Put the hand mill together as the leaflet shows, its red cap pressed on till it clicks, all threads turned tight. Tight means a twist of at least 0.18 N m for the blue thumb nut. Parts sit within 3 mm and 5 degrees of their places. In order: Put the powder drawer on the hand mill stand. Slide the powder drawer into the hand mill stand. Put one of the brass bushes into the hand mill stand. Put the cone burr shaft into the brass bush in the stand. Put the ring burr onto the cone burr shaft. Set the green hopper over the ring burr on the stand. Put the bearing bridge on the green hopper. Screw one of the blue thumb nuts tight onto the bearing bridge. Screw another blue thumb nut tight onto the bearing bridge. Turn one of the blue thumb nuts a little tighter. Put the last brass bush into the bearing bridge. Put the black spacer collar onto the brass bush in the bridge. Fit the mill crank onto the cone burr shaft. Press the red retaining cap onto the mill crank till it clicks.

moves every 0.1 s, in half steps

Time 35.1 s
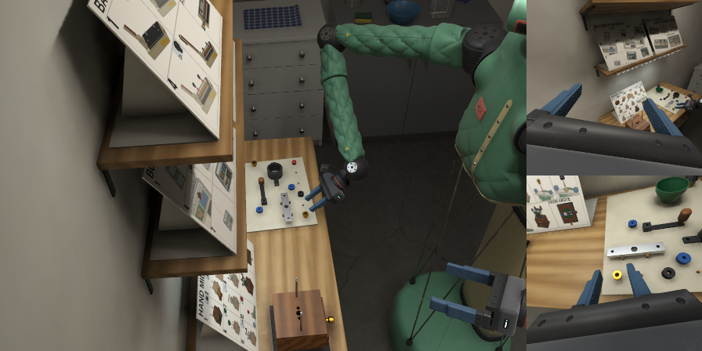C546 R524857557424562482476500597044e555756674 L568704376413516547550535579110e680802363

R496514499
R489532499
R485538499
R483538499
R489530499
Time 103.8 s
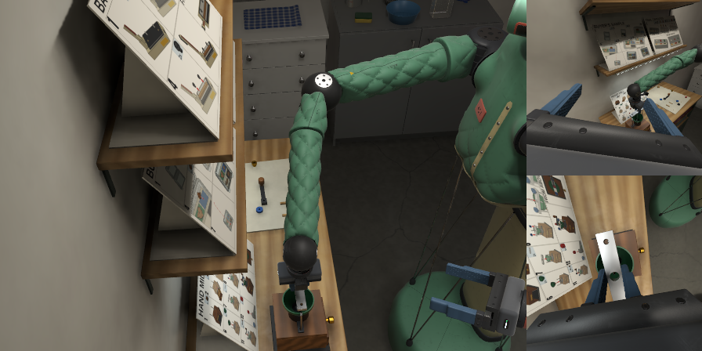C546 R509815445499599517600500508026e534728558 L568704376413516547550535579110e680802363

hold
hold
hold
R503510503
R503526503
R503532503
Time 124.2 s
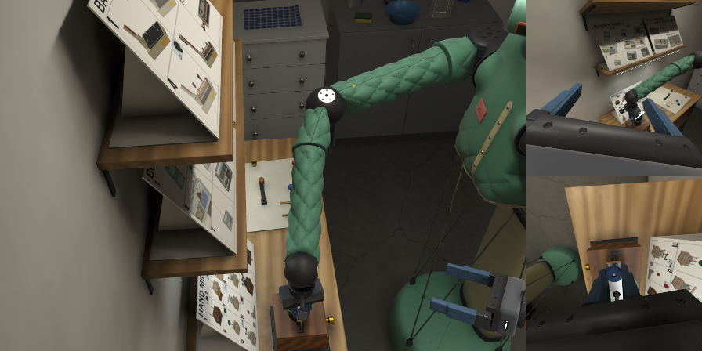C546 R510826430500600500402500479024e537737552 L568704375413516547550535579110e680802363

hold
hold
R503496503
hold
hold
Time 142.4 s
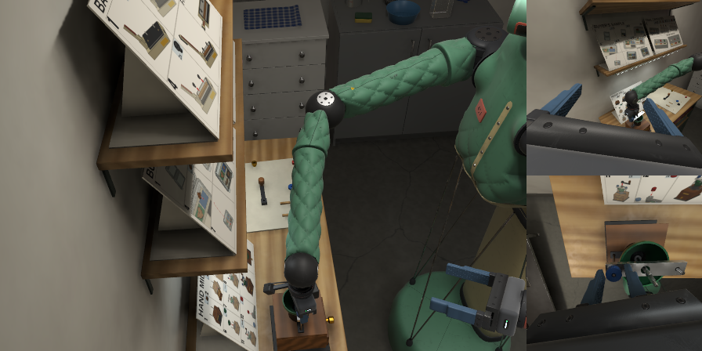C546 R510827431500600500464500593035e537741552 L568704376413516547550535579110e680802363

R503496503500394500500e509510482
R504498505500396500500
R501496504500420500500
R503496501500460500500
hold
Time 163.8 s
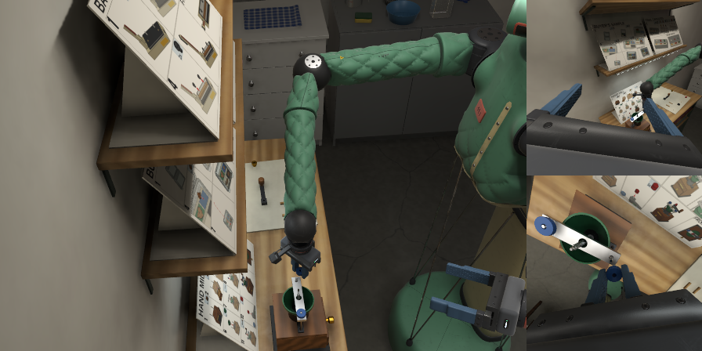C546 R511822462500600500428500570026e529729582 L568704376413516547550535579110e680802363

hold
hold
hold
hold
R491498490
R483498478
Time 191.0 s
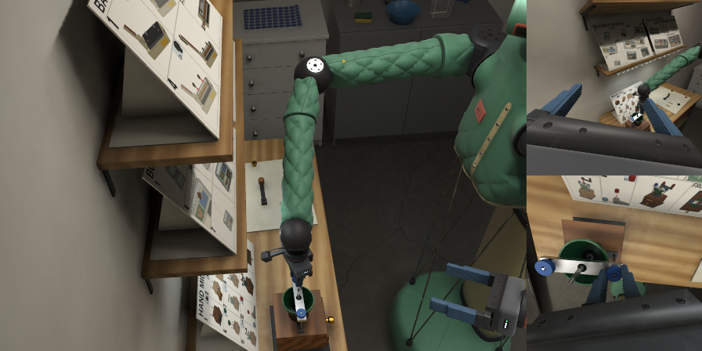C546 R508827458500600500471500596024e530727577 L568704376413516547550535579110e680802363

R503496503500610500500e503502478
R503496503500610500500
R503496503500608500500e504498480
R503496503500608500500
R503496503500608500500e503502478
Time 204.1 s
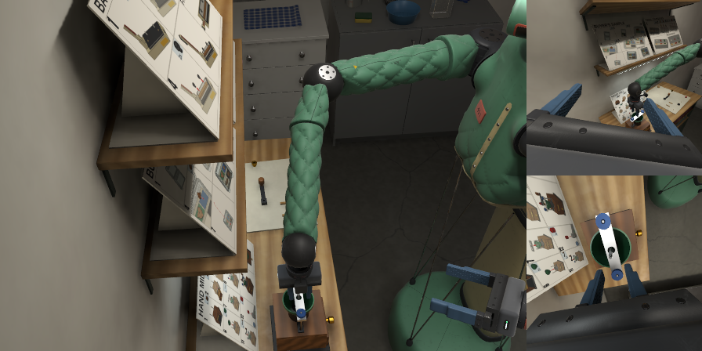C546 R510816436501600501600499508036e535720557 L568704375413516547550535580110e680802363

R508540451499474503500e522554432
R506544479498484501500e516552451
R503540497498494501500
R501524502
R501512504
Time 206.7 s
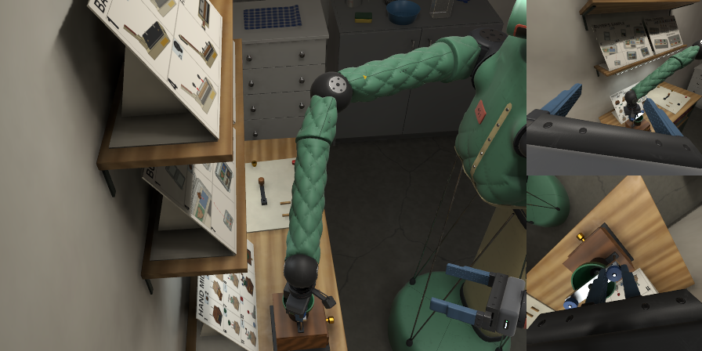C546 R510826430500600500452500412025e540718544 L568704375413516547550535579110e680802362

R503496503500542500500
hold
hold
R503496503500540500500e501540489
R503496503500578500500e496556501
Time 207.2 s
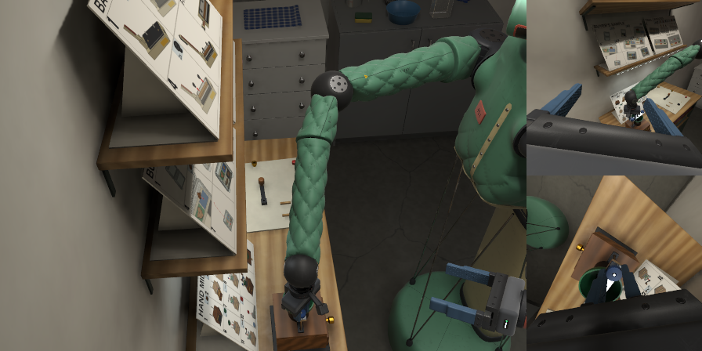C546 R510826430500600500429500429027e540719544 L568704376413516547550535579110e680802362

R502496506500594500500
R502496506500588500500
R504496505501556502500
R503496503
R503496503502504499500
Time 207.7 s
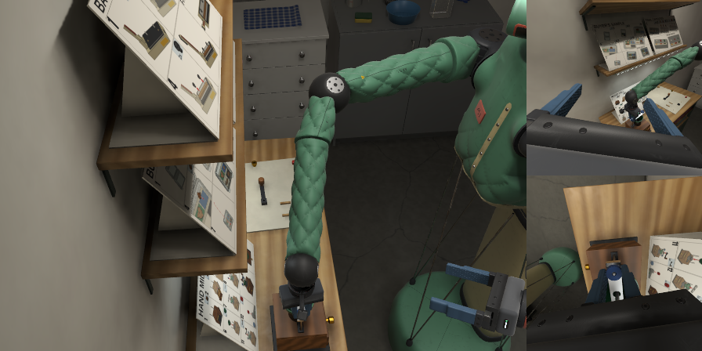C546 R510826431500600499402500480025e539721546 L568704376413516547550535579110e680802363

hold
hold
R503496503500500500511
hold
hold
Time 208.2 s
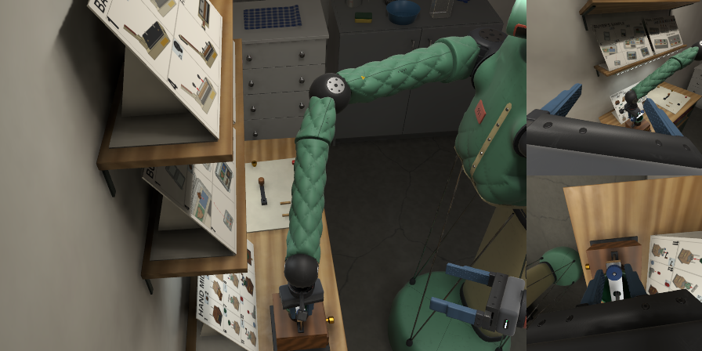C546 R510826431500600500402500481036e539721545 L568704376413516547550535579110e680802363

hold
R503496501500494500500
R503498501500454500500
R501498504500412500500e503538489
R501496504498394501500e501534491
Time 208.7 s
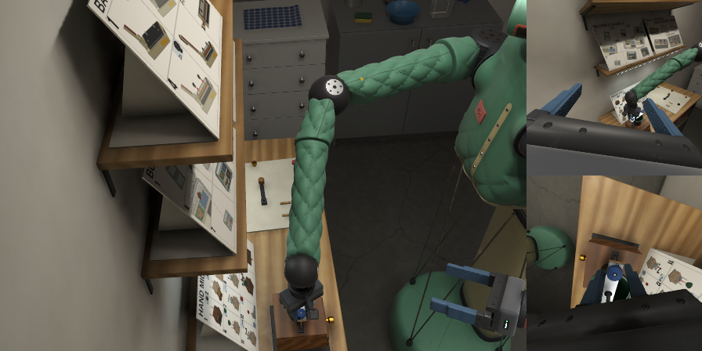C546 R510826431500600500419500441036e539724546 L568704376413516547550535579110e680802362

R501494504498390501500
R503496503500390500500e505536488
R505500503500392500500e505534484
R503496501500390500500
R501496502500390500500e507528481
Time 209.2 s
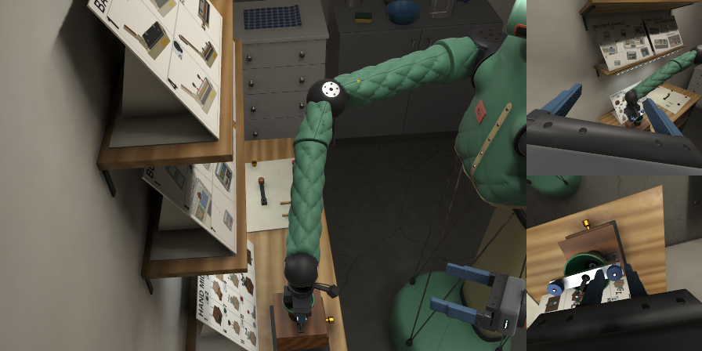C546 R510826430500600500511500401036e538728549 L568704376413516547550535579110e680802363

R501498504500390500500
R503496503500390500500e507526483
R503498503500390500500
R503494501500390500500e508528485
R501496504500388500500
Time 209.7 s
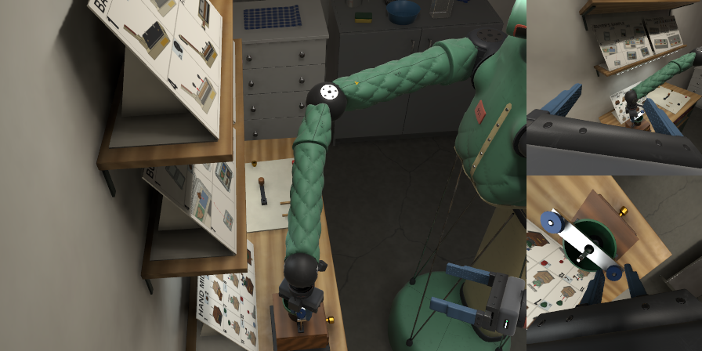C546 R510826431501600500592500460036e537732550 L568704376413516547550535579110e680802362

R503494503500398500500e508522485
R503478503500438500500
R501458504499478503508
R491440518499490504500
R479428534501488508500e495462512
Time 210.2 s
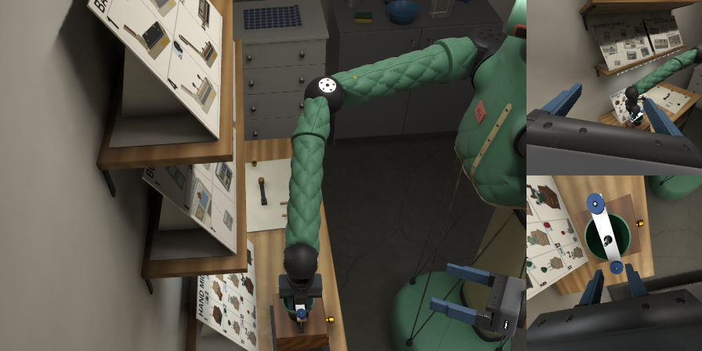C546 R508817433498600500600502501044e536728553 L568704375413516547550535579110e680802362

R469424554499484511500e490452535
R464428570499480511500e488452548
R462436586502478512500
R464442591502478512500
R465450595502480512500e490468573
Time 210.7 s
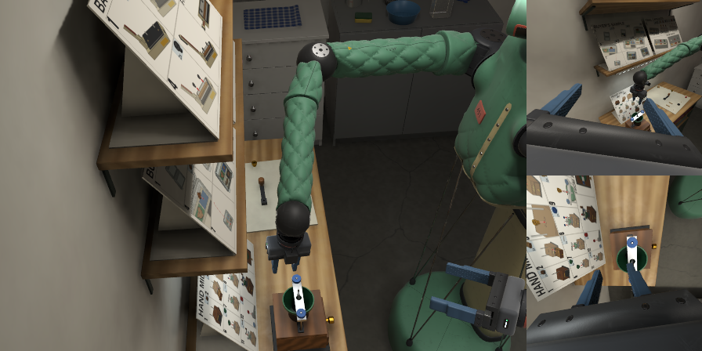C546 R498800454487599499597513520044e532713573 L568704376413516547550535579110e680802362

R468458598502480512500e493466569
R473462599504480511500
R473466601504480511500
R474472603504480511500e501480575
R473476605506480513500e505478576
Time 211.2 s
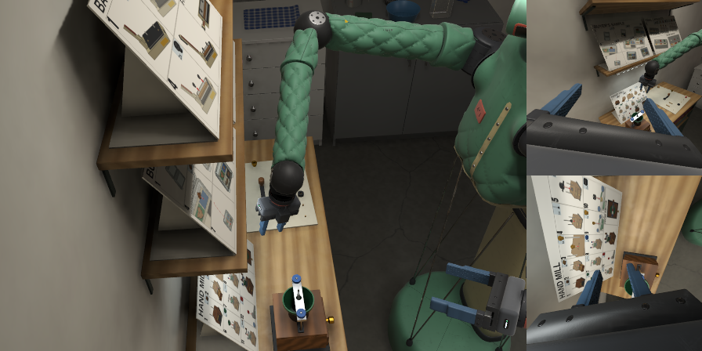C546 R490791481476597498589523539044e531702598 L568704376413516547550535579110e680802363

R474476609506478513500e507484582
R480480607506480511500e510486579
R478484610506480513500e514488582
R478486610506480513500e515492581
R480490607506480513500e519492578
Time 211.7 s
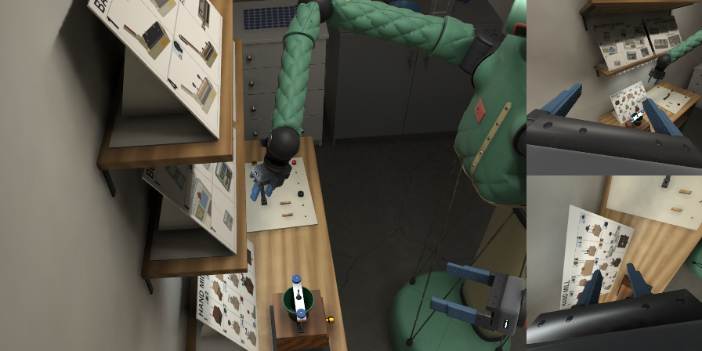C546 R483787510465593497576531557044e536696625 L568704376413516547550535579110e680802363

R482492609508480512500
R482496609508482512500
R483498610508482512500e527500579
R483504610508480512500e528504575
R484504608509480514500e530508574
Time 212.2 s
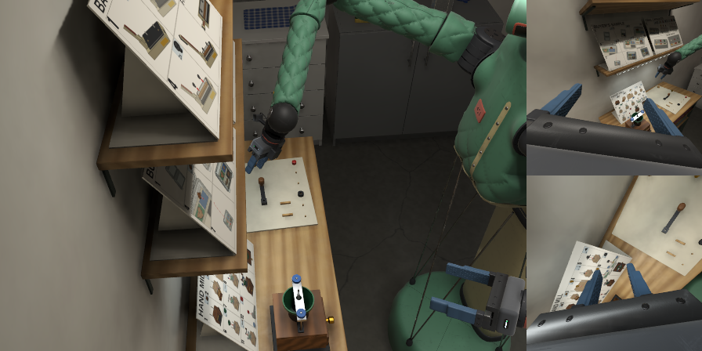C546 R478788539454589496560534572044e544694650 L568704376413516547550535579110e680803363

R487512609511482513500e531512572
R487516611511482513500e536512573
R487520609510482512500e534518567
R490524606510482512500e536520566
R492530606511482513500e538530568
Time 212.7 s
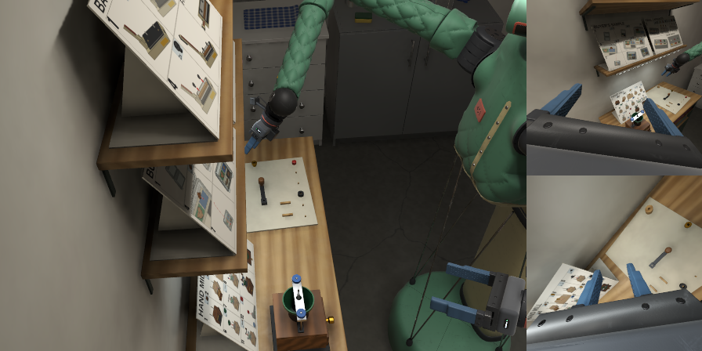C546 R474794568445583496543533584044e556697673 L568704376413516547550535579110e680803363

R492534606511482515500e540560573
R493540603512484513500e538564568
R496542594512486511500e533546550
R499526555507490508500e516524522
R502508518
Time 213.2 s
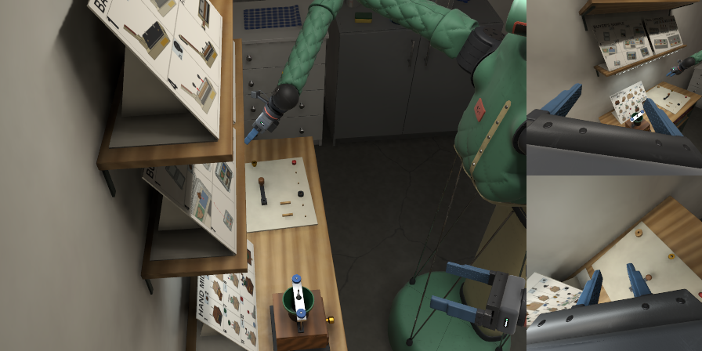C546 R472803589437578495528528592044e567708690 L569704376413516547550535579110e680803363

hold
hold
hold
hold
R502498506
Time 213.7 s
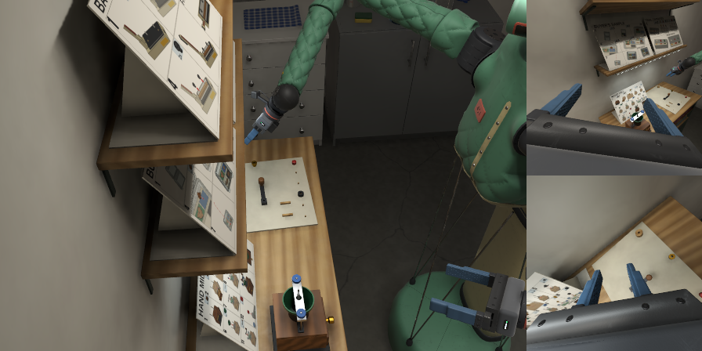C546 R472803589437578496529528592044e567708690 L568704375413516547550535579110e680803363

R501500504
hold
hold
hold
R502524539504494507500e517546526
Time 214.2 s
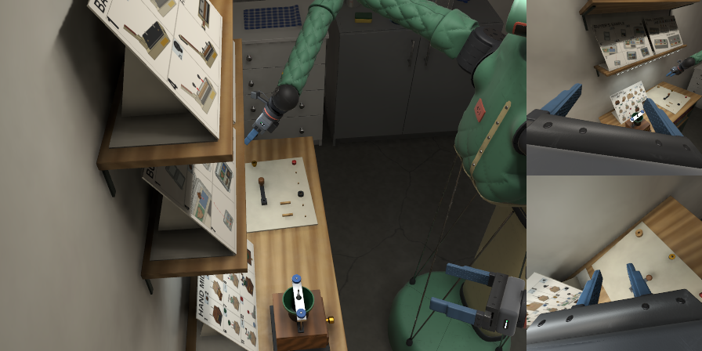C546 R472803589437577495528528592044e567708690 L568704375413516547550535579110e680803363

R500550578510486512500e536566547
R503570596512484513500e537558543
R504568585513484515500
R506580578515484514500
R507582567515486514500
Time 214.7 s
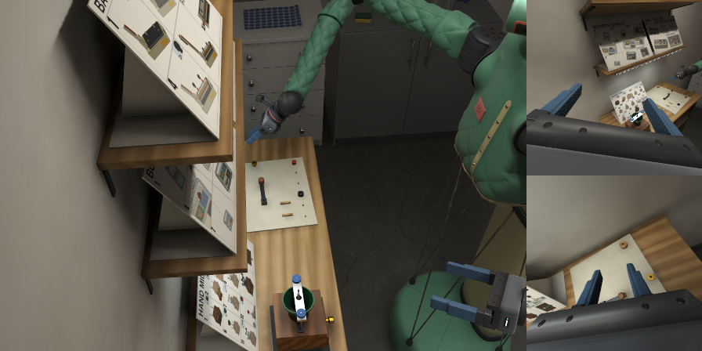C546 R472823611428570495511518598044e578723702 L569704376413516547550535579110e680803363

R509588560515486514500
R511590555514486512500
R514592550514486512500e505552503
R516594543515486514500e499556496
R513588536513488515500e496554493
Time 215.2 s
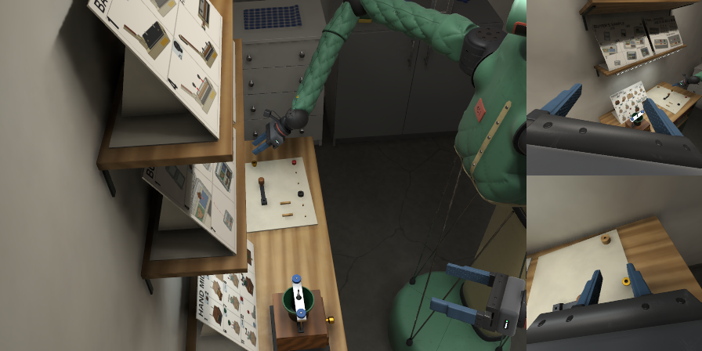C546 R475848624421561494496505600044e582737705 L568704376413516547550535579110e680803363

R515578527512490511500e495552491
R509546516508494506500e496534493
R504514507503498503500e494514494
hold
hold
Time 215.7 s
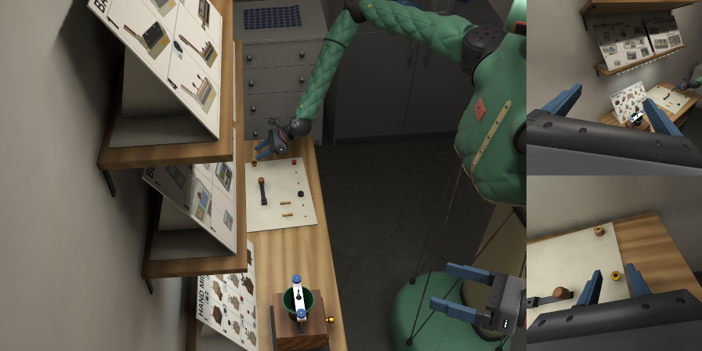C546 R476857627419558494492500600044e583744705 L568704376413516547550535579110e680803363

hold
hold
R500498500
hold
hold
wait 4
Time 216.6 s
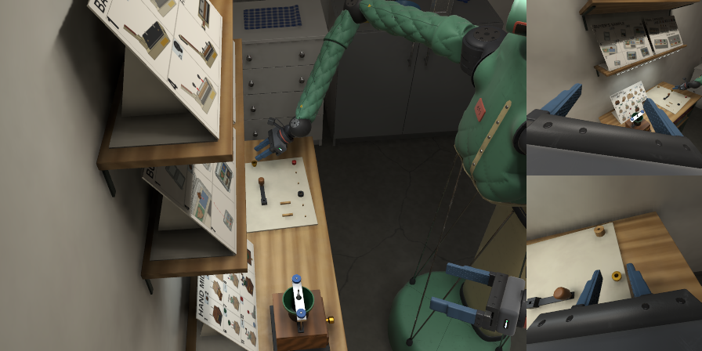C546 R476857627419558494493500600044e583744705 L568704376413516547550535579110e680803363

hold
hold
R496512499
R489528497
R482538497
R484540501
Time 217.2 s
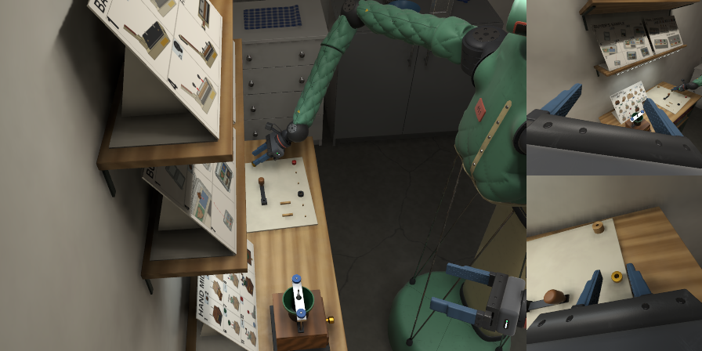C546 R473864626419558494492500600044e580747702 L568704376413516547550535579110e680803363

R488530502
R494518502
hold
hold
R501498502500500500460
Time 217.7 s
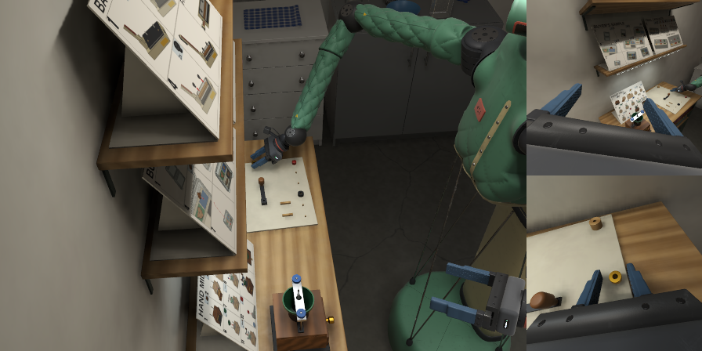C546 R471867626419558494493500600044e578750700 L569704376413516547550535579110e680803363

R501498502500500500460
R501498502500500500460
R503498501500500500476
R503498501
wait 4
R501486502
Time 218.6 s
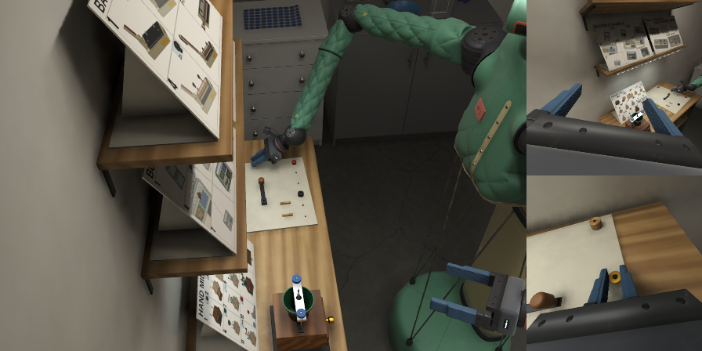C546 R471867626419558494493500600020e578750700 L568704376413516547550535579110e680803363

R502474499
R508460479498498501500e487478494
R513450456e482476489
R518448431500496500500e472480479
R523456413
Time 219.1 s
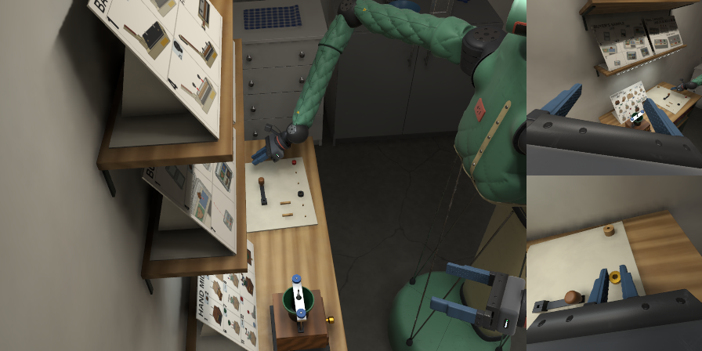C546 R473857616419558492490500600020e576745699 L569704376413516547550535579110e680803363

R523460402500496500500
R523464402500496500500
R524466404500496500500e452490455
R525466402500496500500
R525468402500496500500
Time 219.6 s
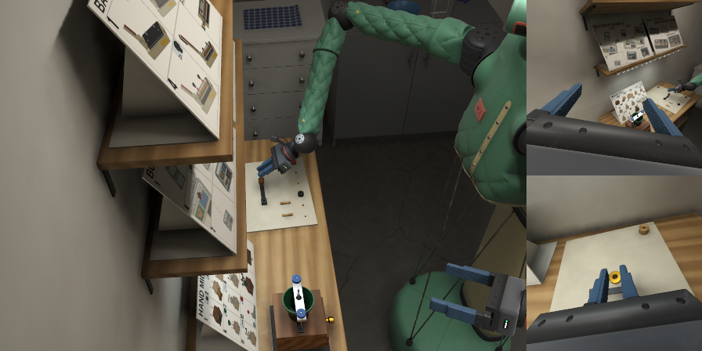C546 R480848589419558490487500599020e565742690 L568704376413516547550535579110e680803363

R527470399499496498500
R527468399500494500500e449498439
R525468400e448496435
R527470399500496500500e448500429
R525472400500496500500e450498430
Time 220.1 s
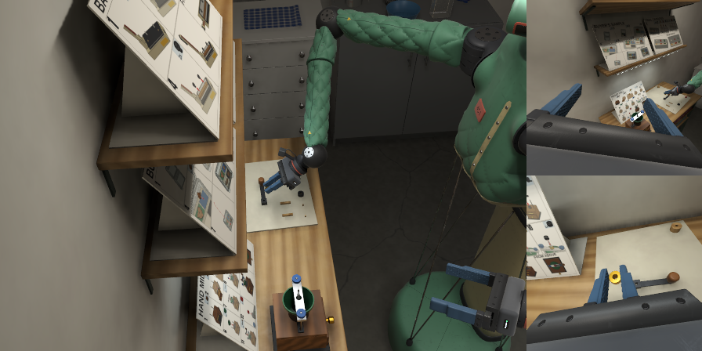C546 R486840561420559486483500599020e553742674 L568704376413516547550535579110e680803363

R525470400500496500500e450498423
R525470402500496500500e454500422
R527472401498496501500e457504419
R528472403498496501500
R527470399500496500500
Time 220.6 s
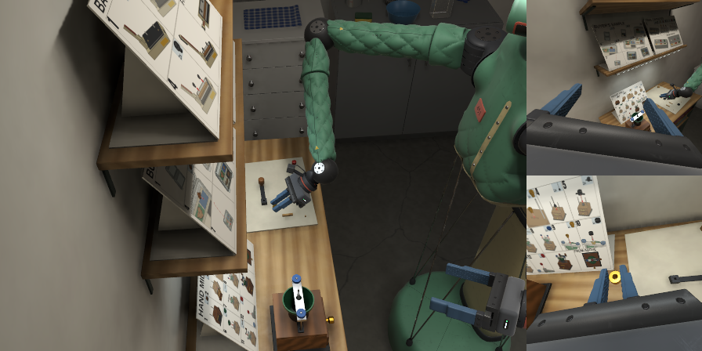C546 R493833533421559483479500598020e541742654 L568704376413516547550535579110e680802363

R525470400500494500500
R525470400e465500404
R527472399500496500500e467496403
R527470401500496500500e472498406
R527470401498496501500e476500407
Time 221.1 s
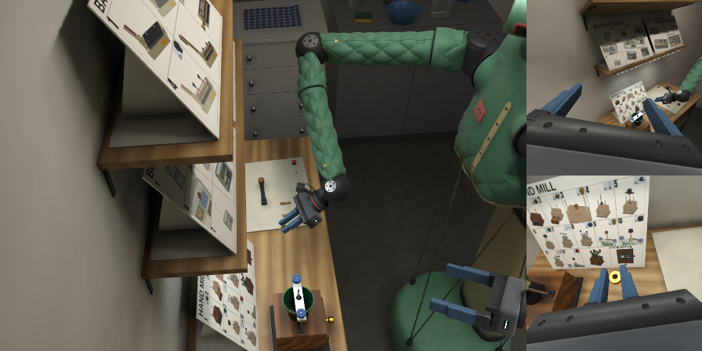C546 R499826505422559480475500597020e533741631 L568704375413516547550535579110e680803363

R525470402498496501500
R527470401500494500500
R527470399500494500500
R525472402
R527470399499496503500
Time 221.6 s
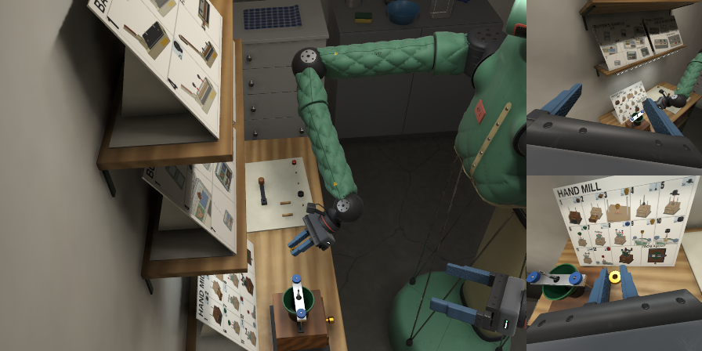C546 R506819477423559477471500596020e529740606 L568704376413516547550535579110e680802363

R528470399499494503500
R525470402e502498401
R526470404500496500500e505492398
R522474419500496500500
R518478440
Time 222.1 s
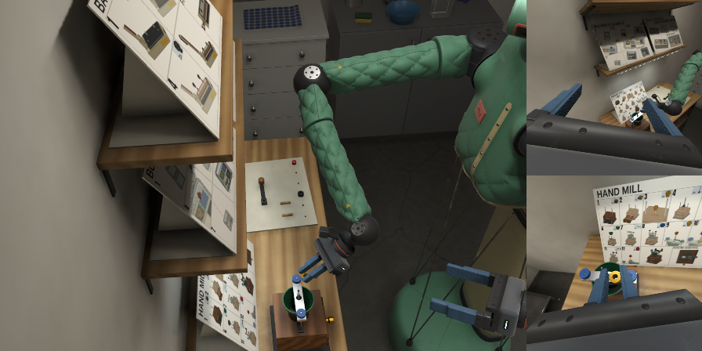C546 R512812450423558474468500595020e530739582 L568704375413516547550535579110e680802363

R509484470498498501500
hold
hold
hold
hold
